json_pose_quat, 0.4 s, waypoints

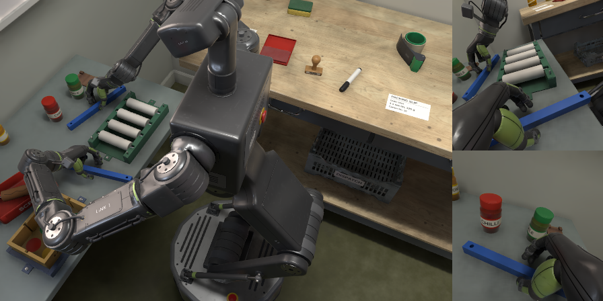R 581 -171 29, 17 32 -93, 93 -36 4, 31, tips 15 25 124, 23 71 126, 7 71 125, -10 40 65, -21 39 59. L 444 87 29, -35 -8 -93, -7 100 -6, 39, tips 15 -20 124, 24 -74 125, 7 -74 126, -10 -40 66, -22 -39 59. Base. Camera -201 628 1147, 19 -55 -81, -95 -32 0
{"right": {"position": [0.581, -0.171, 0.029], "rotation": [0.085, -0.810, -0.557, -0.160], "gripper": 0.031, "thumb": [0.015, 0.025, 0.124], "index": [0.023, 0.071, 0.126], "middle": [0.007, 0.071, 0.125], "ring": [-0.010, 0.040, 0.065], "little": [-0.021, 0.039, 0.059]}, "left": {"position": [0.444, 0.087, 0.029], "rotation": [0.178, 0.030, -0.983, 0.035], "gripper": 0.039, "thumb": [0.015, -0.020, 0.124], "index": [0.024, -0.074, 0.125], "middle": [0.007, -0.074, 0.126], "ring": [-0.010, -0.040, 0.066], "little": [-0.022, -0.039, 0.059]}, "base": [0.000, 0.000, 0.000]}

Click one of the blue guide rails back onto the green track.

{"right": {"position": [0.581, -0.171, 0.018], "rotation": [0.084, -0.810, -0.557, -0.161], "gripper": 0.034, "thumb": [0.015, 0.022, 0.124], "index": [0.023, 0.072, 0.126], "ring": [-0.010, 0.040, 0.066], "little": [-0.021, 0.039, 0.060]}, "left": {"position": [0.444, 0.087, 0.018], "rotation": [0.177, 0.030, -0.983, 0.036], "little": [-0.021, -0.038, 0.059]}}
